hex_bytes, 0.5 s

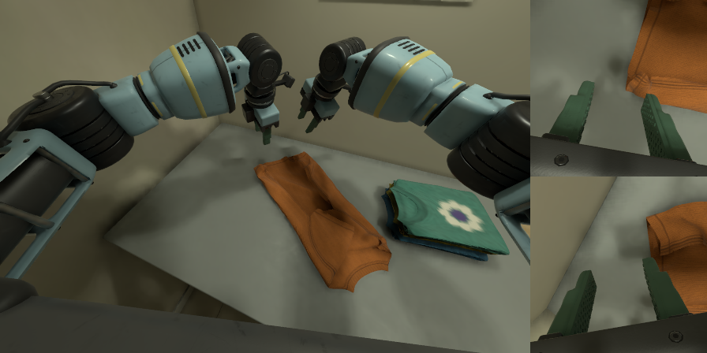R 130 312 504, -16 93 34, 39 38 -84, 46. L -8 310 441, 2 97 25, 41 22 -89, 47. Base. Head 6 49. Camera 1255, 0 75 66, 100 0 0

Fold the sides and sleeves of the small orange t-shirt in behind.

80080080080080080094C8008008008008008009386F8610838800800
